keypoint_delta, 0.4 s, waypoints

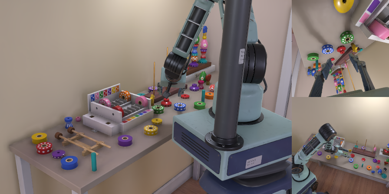R 110 500 1359, 1 66 75, -100 -6 6, 69. Base. Camera 591, 0 36 93, 100 -1 0

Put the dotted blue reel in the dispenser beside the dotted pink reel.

R556539501483484522483495496 B500500500
